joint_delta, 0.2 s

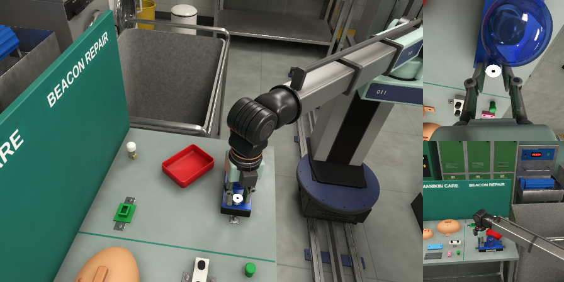R joints 39 96 226 227 0 -96 -57, 760 -568 55, 0 0 -100, -31 95 0, 30. Torso joints 563. Camera 1228 -602 651, -73 -6 -68, -13 99 6

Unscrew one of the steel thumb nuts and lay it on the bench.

R500500500500500500870500
